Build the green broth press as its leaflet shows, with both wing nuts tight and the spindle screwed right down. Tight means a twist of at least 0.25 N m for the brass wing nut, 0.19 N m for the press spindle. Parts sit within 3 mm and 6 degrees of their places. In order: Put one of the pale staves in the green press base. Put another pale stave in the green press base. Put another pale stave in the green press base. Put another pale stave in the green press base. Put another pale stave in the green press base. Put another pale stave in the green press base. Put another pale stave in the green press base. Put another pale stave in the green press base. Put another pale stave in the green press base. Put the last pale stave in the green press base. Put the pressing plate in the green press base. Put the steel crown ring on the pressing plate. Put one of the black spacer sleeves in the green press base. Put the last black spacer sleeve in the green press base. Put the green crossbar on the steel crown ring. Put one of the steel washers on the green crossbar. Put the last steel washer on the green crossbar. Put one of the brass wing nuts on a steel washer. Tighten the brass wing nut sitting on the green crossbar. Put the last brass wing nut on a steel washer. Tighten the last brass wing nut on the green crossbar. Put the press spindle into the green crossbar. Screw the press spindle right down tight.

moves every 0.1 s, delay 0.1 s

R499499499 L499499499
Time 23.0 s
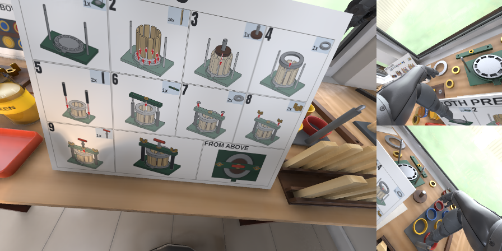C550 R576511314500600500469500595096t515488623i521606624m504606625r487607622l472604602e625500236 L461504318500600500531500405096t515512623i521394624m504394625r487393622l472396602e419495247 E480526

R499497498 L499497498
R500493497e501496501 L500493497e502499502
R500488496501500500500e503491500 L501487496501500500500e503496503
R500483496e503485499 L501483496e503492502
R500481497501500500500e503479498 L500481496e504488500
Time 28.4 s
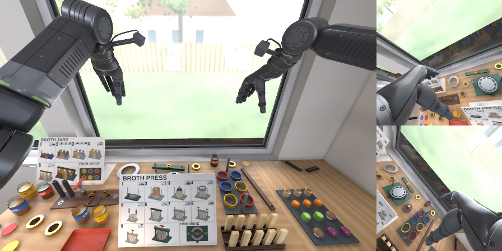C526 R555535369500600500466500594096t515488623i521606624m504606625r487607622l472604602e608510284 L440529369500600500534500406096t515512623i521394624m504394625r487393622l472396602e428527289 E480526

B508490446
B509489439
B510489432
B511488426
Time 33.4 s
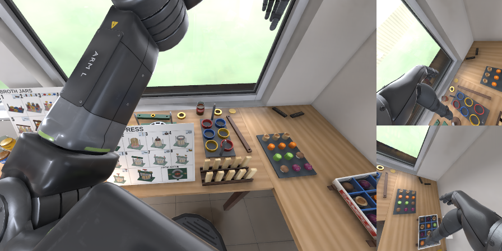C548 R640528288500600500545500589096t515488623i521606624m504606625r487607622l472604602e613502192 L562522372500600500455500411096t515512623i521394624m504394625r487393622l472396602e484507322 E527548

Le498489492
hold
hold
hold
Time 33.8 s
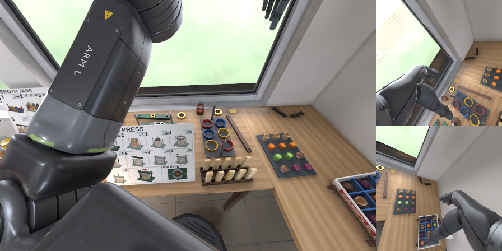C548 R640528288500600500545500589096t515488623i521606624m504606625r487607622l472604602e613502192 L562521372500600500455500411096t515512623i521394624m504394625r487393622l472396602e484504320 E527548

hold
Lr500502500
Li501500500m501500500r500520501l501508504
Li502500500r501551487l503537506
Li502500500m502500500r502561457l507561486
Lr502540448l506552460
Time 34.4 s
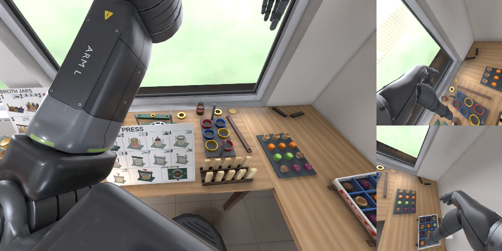C548 R640528288500600500545500589096t515488623i521606624m504606625r487607622l472604602e613502192 L562521372500600500455500411096t515512623i523395624m505394625r488447605l475437607e484504320 E527548

Lr502514464l504525456
Ll500503475
Lr500500498l500500492
R498500499500499500500 L497500499t500498501i500506501m500503500r500499496l500499495
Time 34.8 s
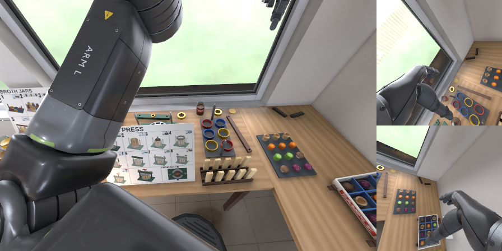C548 R640528288500600500545500589096t515488623i521606624m504606625r487607622l472604602e613502192 L562521372500600500455500411096t515512623i523394624m506394625r490461570l478461564e484504320 E527548

R498506499500494500500 L496505497500499500500t500492501i500511501m500508500
R498515500500486500500 L493512494500498500500t500489501i501514501m500512500
R499530500500474500500 L489524489500497500500t500488501i501512500m500512500
R500543500500463500500 L485535485500495500500t500488500i500511500m500512500e467500513
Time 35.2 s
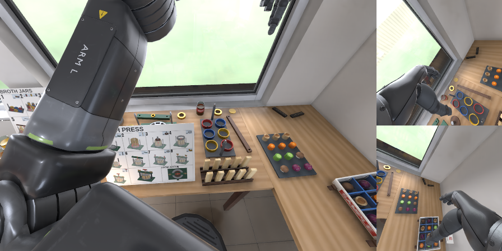C548 R640534288500600500528500596096t515488623i521606624m504606625r487607622l472604602e617508192 L560526370500600500457500410078t515501624i524410626m506406625r490460566l478461560e478504323 E527548

R500551500500456500500 L483543482500494500500t500488500i500511500m500512500e467501512
R500553501500454500500 L482544481500493500500t500488500i500511500m500512500e471502510
R499555500500452500500 L481546479499493500500t500488500i500512500m500512500e475505510
R499554500501453500500 L481546480499494500500t500490500i500512500m500512500e480505508
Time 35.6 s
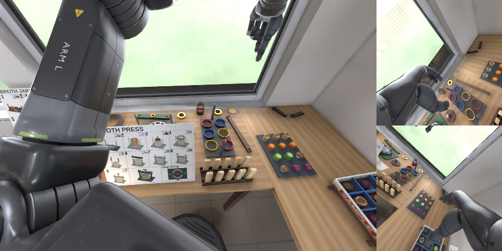C548 R640555288500600499468501595096t515488623i521606624m504606625r487607622l472604602e625521196 L554544363500600500465500406048t515486625i524424626m506421625r490460566l478461560e466505328 E527548

R499550500501456500500 L481547480499494500500t500490500i500506500m500512500
R500543501501462500500 L481546480500494500500t500490500i500505500m500505500
R499530501501472499500 L481545480500493500500t500497500m500505500
R499520500500482499500 L481546480500493500500t500496500
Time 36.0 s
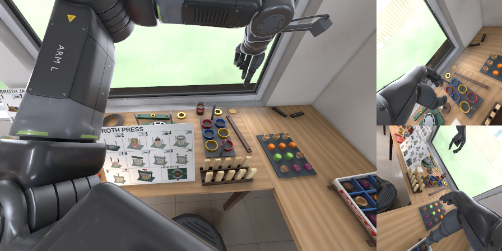C548 R640573288500600500425500566096t515488623i521606624m504606625r487607622l472604602e629526206 L547563355500600500473500404028t515475625i524433626m506432625r490460566l478461560e459508330 E527548

R498508499500491500500 L482546479500493500500t500494499i499504499m500505499e498507505
R499502498500497500500 L481547479499493501500t500498500i500501500m500501500e501507504
L481546479499493501500m500499500
L482546480500494500500t500501500
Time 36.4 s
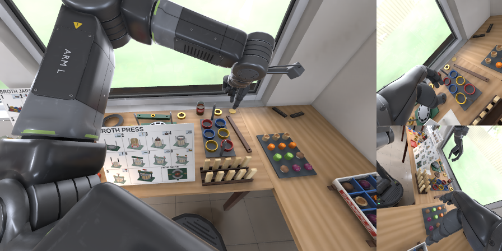C548 R640575288500600500420500560096t515488623i521606624m504606625r487607622l472604602e629527208 L540581347500600500483500402023t515472624i524434626m506434625r490460566l478461560e459511333 E527548

L482546480500494500500
L482547481500493500500
L482546481500493500500e514517506
L481547480500493500500e515518506
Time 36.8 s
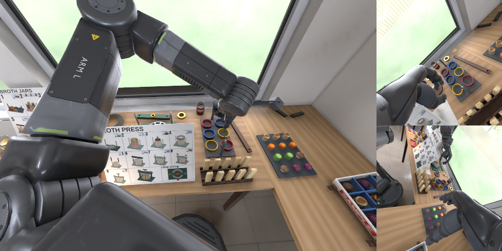C548 R641575288500600500420500560096t515488623i521606624m504606625r487607622l472604602e629527208 L533600340500600500492500400024t515472624i524434626m506433625r490460566l478461560e462518336 E527548

L482545480500494500500e516521506
L482546479500494500500e517526507
L482546480500494500500e518529506
L481546480500493500500e514539508
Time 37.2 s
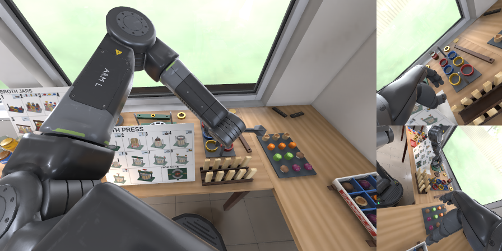C548 R640575288500600500420500560096t515488623i521606624m504606625r487607622l472604602e629527208 L527619332500600500500500400024t515472624i524434626m506433625r490460566l478461560e469528338 E527548

L483542482500494500500e506549510
R498498500 L486535485500495500500e499552509
L489524489500496500500e499537505
L492516493
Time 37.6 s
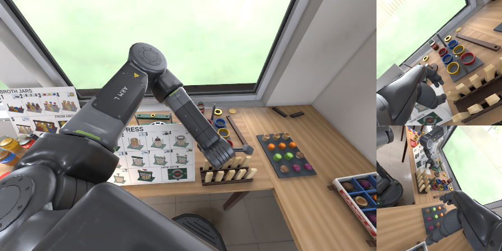C548 R640575288500600500420500560096t515488623i521606624m504606625r487607622l472604602e629527208 L521633326500600500508500400024t515472624i524434626m506433625r490460566l478461560e470545341 E527548

L496506496500499500500
hold
hold
hold
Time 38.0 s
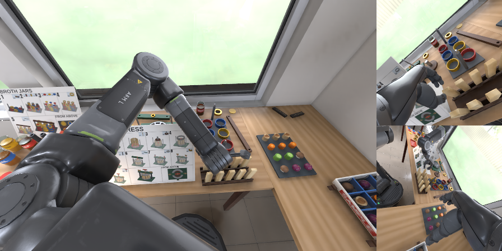C548 R640575288500600500420500560096t515488623i521606624m504606625r487607622l472604602e629527208 L521635325500600500509500400024t515472624i524434626m506433625r490460566l478461560e470548342 E527548

hold
hold
hold
R497497499 L498498500
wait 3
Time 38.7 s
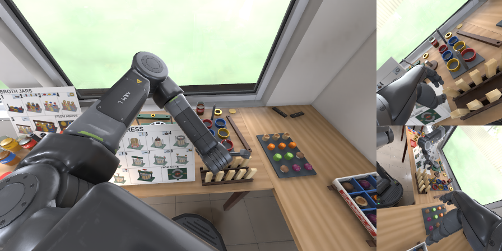C548 R640575288500600500420500560096t515488623i521606624m504606625r487607622l472604602e629526208 L520635325500600500508500400024t515472624i524434626m506433625r490460566l478461560e470547342 E527548

L500504500
L501509500
L501515500e501519500
L500517500e496526501
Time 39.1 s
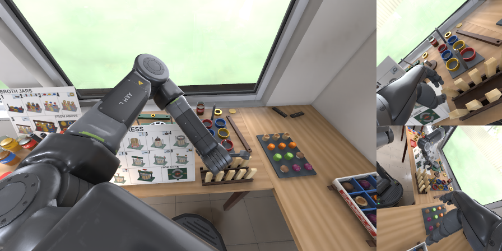C548 R640575288500600500420500560096t515488623i521606624m504606625r487607622l472604602e629527208 L521638325500600500508500400024t515472624i524434626m506433625r490460566l478461560e470551342 E527548

L499516500
L498511500t500498500i500504500m500503500
L499505500t500495500i500506500m500505500
Li500506500m500505500
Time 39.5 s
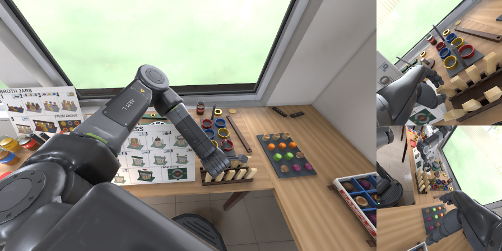C548 R640574288500600500420500560096t515488623i521606624m504606625r487607622l472604602e629526207 L521643325500600500508500400019t515471624i524438626m506436625r490460566l478461560e470557342 E527548

Lt500496500i500506500m500505500
Lt500496500i500506500m500505500
Lt500496500i500507499m500505500
Lt500501500i500502499m500505500
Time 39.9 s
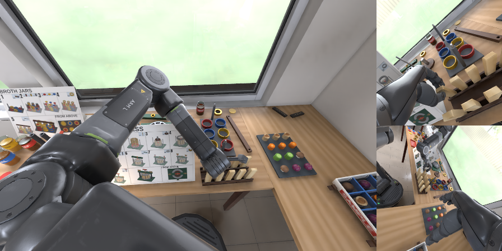C548 R640574288500600500420500560096t515488623i521606624m504606625r487607622l472604602e629526208 L521643325500600500508500400010t515467625i524443626m506442626r490460566l478461560e470557342 E527548

Lt500498499i499503499m500501499
Lt500492498i499505499m500502499r500500499l501500499
Lt501485496i498507498m500503498r500500497l501500497
Lt501483495i498508497m500506497
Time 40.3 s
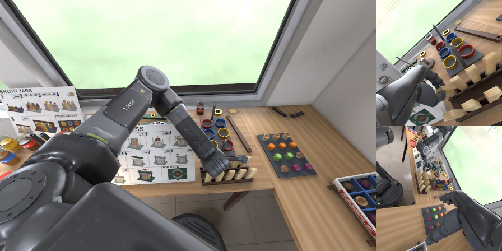C548 R640575288500600500420500560096t515488623i521606624m504606625r487607622l472604602e629526208 L521643325500600500509500400008t515467624i524444626m506443625r490460565l479460558e470557342 E527548

L498495499i498509497r500500497l500500497
L498489499r500500497
L499476500r500500497l500500498
L500465501m499506497r500500497l501499498e494475502
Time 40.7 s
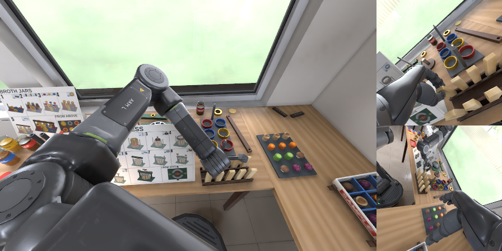C548 R640574288500600500420500560096t515488623i521606624m504606625r487607622l472604602e629526207 L521639325500600500509500400007t515466624i524445626m507443625r490460561l479460555e468554342 E527548

L499453502e490467501
L498445507t502485495r500499497l500499498e485463500
L496444519e474463500
L495446531e466464499
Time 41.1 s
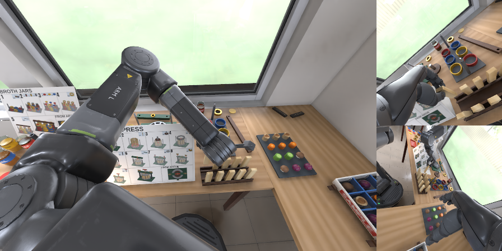C548 R640575288500600500420500560096t515488623i521606624m504606625r487607622l472604602e629526208 L521620328500600500508500400007t515466624i524445626m506443625r491459558l479459553e462541342 E527548

L494449542r499499499l500499498e462467497
L492452547e461473495
L488455548e462477493
L482460544r500499499
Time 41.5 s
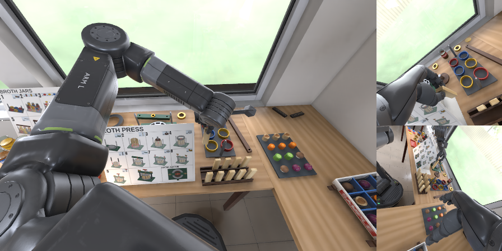C548 R640575288500600500420500560096t515488623i521606624m504606625r487607622l472604602e629527207 L518601346500600500508500400007t515466624i524445626m506443625r490458557l478458551e447529340 E527548

L472467541
L461475537
L449485532
L441493528e439509482
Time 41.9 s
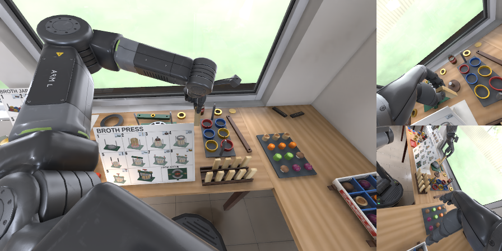C548 R640575288500600500420500560096t515488623i521606624m504606625r487607622l472604602e629527207 L504591361500600500508500400007t515466624i524445626m506443625r490458556l478458551e428528336 E527548

L436498525500501500500e438513477
L437501524e442517474
L440507527e450521474
L445516529e459522476
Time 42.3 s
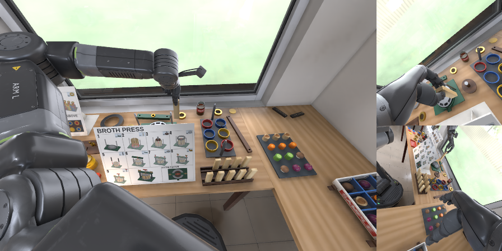C548 R640575288500600500420500560096t515488623i521606624m504606625r487607622l472604602e630527208 L480591371500600499507499400007t515466624i524445626m506443625r490458556l478458551e405535327 E527548

L452524532501500500500
L457532535
L461539537t503485495i498509496r500499500
L464544539
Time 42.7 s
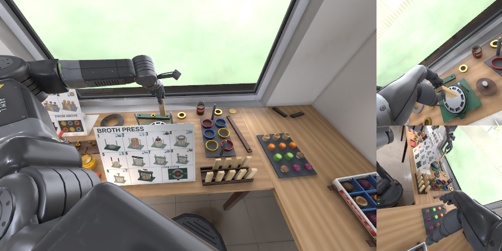C548 R640574288500600500420500560096t515488623i521606624m504606625r487607622l472604602e630527208 L463603385500600500507500400007t515466624i524445626m506443625r490457556l478458551e396543321 E527548

L467546539
L469547537
L477547528
L486545517
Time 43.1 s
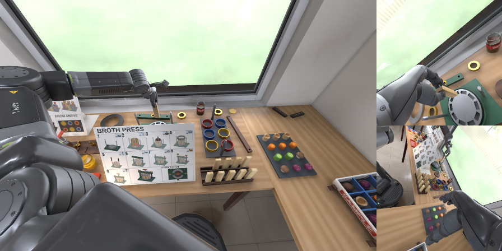C548 R640574288500600500420500560096t515488623i521606624m504606625r487607622l472604602e630527207 L450622399500600499507499400007t515466624i524445626m506443625r490457556l478458551e398548323 E527548

L495536507
L499526502
L501512500
hold
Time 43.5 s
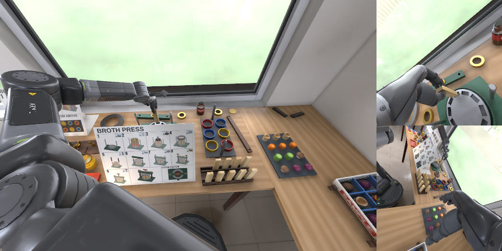C548 R640574288500600500420500560096t515488623i521606624m504606625r487607622l472604602e630527207 L449634401500600500507500400007t515466624i524445626m506443625r490457556l478458551e400551325 E527548

L500499498500501500500
hold
R499499499 L500499499
hold
L500499500500499500500
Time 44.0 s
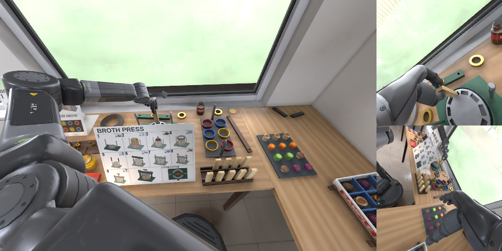C548 R640574288500600500420500560096t515488623i521606624m504606625r487607622l472604602e630527207 L449634401500600500506500400007t515466624i524445626m506443625r490457556l478458551e400551325 E527548

L500500500
L501501500500497500500
L502502501500496500500
L502502501500496500500
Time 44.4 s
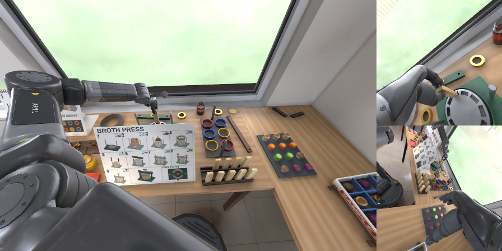C548 R640574288500600500420500560096t515488623i521606624m504606625r487607622l472604602e630527207 L449634402500600500510500400007t515466624i524445626m506443625r490457556l478458551e402551326 E527548

L501503501500497500500
L500504500
L500505499
L500505499
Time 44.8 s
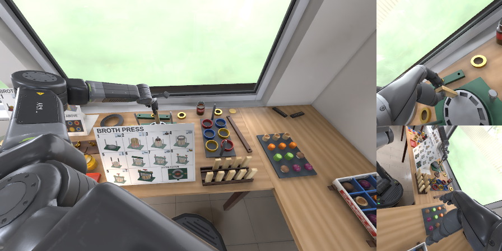C548 R640574288500600500420500560096t515488623i521606624m504606625r487607622l472604602e629527207 L450636402500600499513499401007t515466624i524445626m506443625r490457556l478458551e403552327 E527548

L499505499
L500504499
L500504499
L500504499
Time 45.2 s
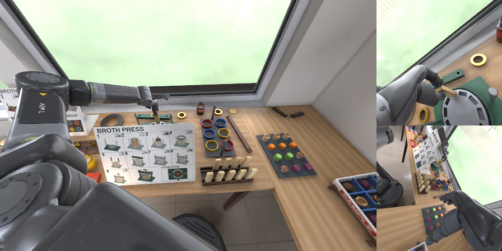C548 R640574288500600500420500560096t515488623i521606624m504606625r487607622l472604602e630527207 L450639402500600499512499401007t515466624i524445626m506443625r490457556l478458551e404553327 E527548

L499504499
L499502499
L499501500
hold
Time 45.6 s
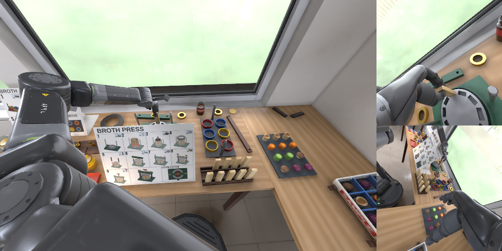C548 R640574288500600500420500560096t515488623i521606624m504606625r487607622l472604602e630527207 L450640402500600500512500401007t515466624i524445626m506443625r490457556l478458551e404554328 E527548

L500500499
hold
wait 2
Lt502492498i499505499m500503499
Lt500499500i500501500m500501500
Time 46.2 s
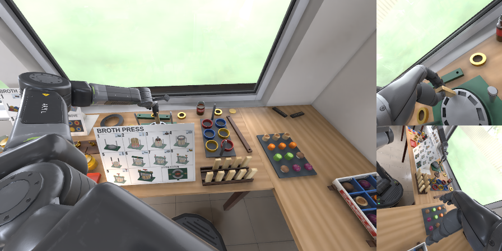C548 R640574288500600500420500560096t515488623i521606624m504606625r487607622l472604602e629527207 L450640402500600500512500401007t515466624i524445626m506443625r490457556l478458551e404554328 E527548

Lt500501500i500499500m500499500
Lt500501500i500498500m500498500
Lt500502500i500498500m500497500
Lt500502500i500497500m500497500
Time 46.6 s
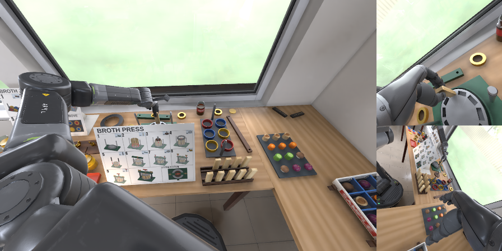C548 R640574288500600500420500560096t515488623i521606624m504606625r487607622l472604602e630527207 L450640402500600499512499401011t515468625i525443626m506441625r490457556l478458551e404554328 E527548

Lt500505500i499492500m500494500r500502503l500501503
Lt500503500i499493500r500503504
Li499495499r500502507l501502506
Ll500501503
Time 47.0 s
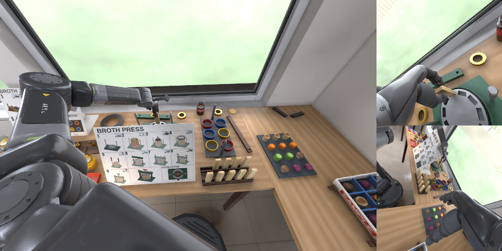C548 R640574288500600500420500560096t515488623i521606624m504606625r487607622l472604602e630527207 L450640402500600499512499401022t515472625i524435626m506435625r490459560l478459554e404554328 E527548

Lr500500504l500500503
Ll500500502
L499494499t500499500r500500502
L499486499
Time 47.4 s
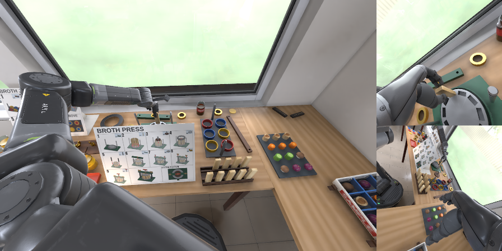C548 R640574288500600500420500560096t515488623i521606624m504606625r487607622l472604602e630527207 L450640402500600499512499401023t515472625i523434625m506435625r490460565l478460558e404553328 E527548

L500473499l500500501
L503459498
L512454494t500501500i500499500m500499500e494485494
L526459488l501501501e501486500
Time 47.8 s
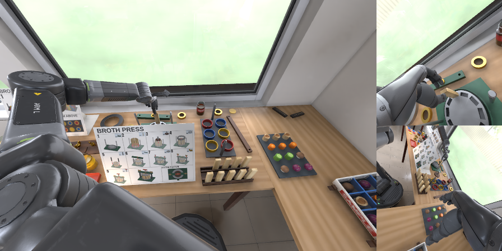C548 R640574288500600500420500560096t515488623i521606624m504606625r487607622l472604602e630526207 L450629402500600500513500401022t515471625i523434625m506435625r490460566l478460559e401550325 E527548

L542470481e513487509
L557481476500501500500e523490516
L565489472e532493521
L566494470e539494523
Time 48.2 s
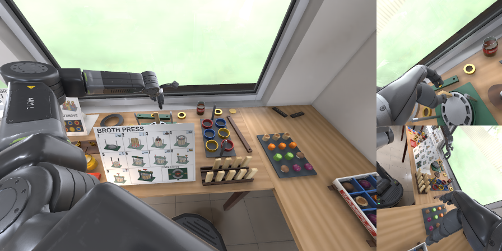C548 R640574288500600500420500560096t515488623i521606624m504606625r487607622l472604602e630526207 L468618394500600500512500401024t515472625i523434625m506434625r490460566l479461560e408545330 E527548

L566499468e544494523
L565502466499501500500
L563506465
L562509464500501500500e555504517
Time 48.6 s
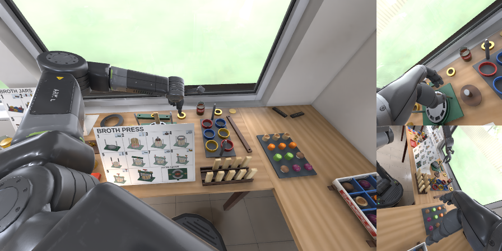C548 R640575288500600500420500560096t515488623i521606624m504606625r487607622l472604602e629527207 L494618382500600500511500401024t515473625i523434625m506434625r490460566l479461560e426545339 E527548

L561511461e558506514
L557513459500501499500e556508510
L551514455e554511506
L542515451500501499500e549511502
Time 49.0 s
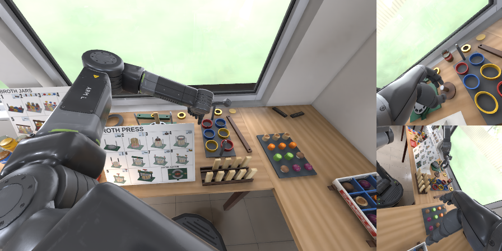C548 R640575288500600500420500560096t515488623i521606624m504606625r487607622l472604602e629527207 L518624367500600500510500401024t515473625i523434625m506434625r490460566l479461560e448548343 E527548

L532517444500501500500e546514499
L523517438e541516497
L516518436500501500500e539518495
L511517441e537518493
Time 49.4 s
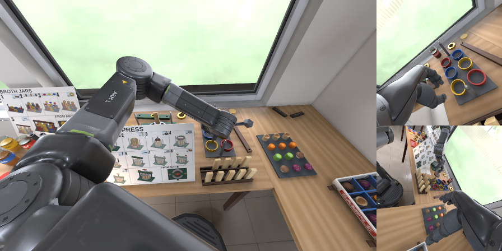C548 R640575288500600500420500560096t515488623i521606624m504606625r487607622l472604602e629527207 L530630344500600500509500400024t515473625i523434625m506434625r490460566l479461560e464553343 E527548

L508513452
L505509468
L502505482
L500501493
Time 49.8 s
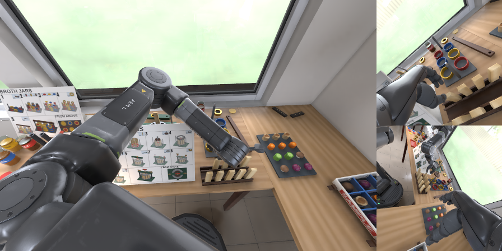C548 R640574288500600500420500560096t515488623i521606624m504606625r487607622l472604602e629526208 L534635328500600500509500400024t515473625i523434625m506434625r490460566l479461560e473558341 E527548

hold
L499499499
hold
L499500499
L498504500
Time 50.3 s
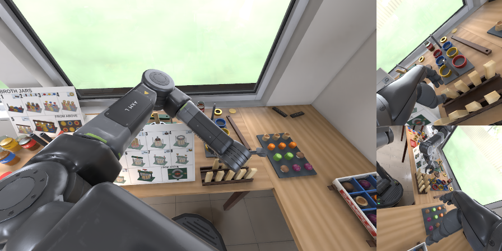C548 R640574288500600500420500560096t515488623i521606624m504606625r487607622l472604602e629526207 L534635326500600500509500400024t515473625i523434625m506434625r490460566l479461560e474559340 E527548

L498509499500501500500
L498514499
L498517499
L498515500
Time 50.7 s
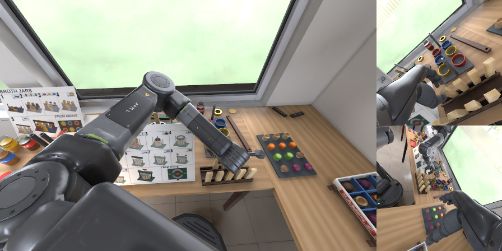C548 R640574288500600500420500560096t515488623i521606624m504606625r487607622l472604602e629526207 L534639326500600500508500400024t515473625i523434625m506434625r490460566l479461560e474562340 E527548

L498510500t500496500i500502500m500503500
L499504500t500494500i500504500m500505500e503500499
Lt500494500i500504500m500505500
Lt500494500i500504500m500505500
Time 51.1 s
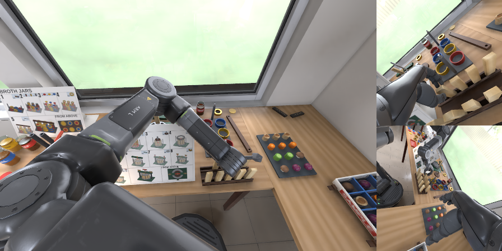C548 R640574288500600500420500560096t515488623i521606624m504606625r487607622l472604602e629526207 L533643326500600500508500400017t515468625i523436625m506438625r490460566l479461560e475563339 E527548

Lt500494500i500504500m500505500
Lt500494500i500504500m500505500
Lt500499499i500505500m500500499
Lt500494498i500501500m500503499
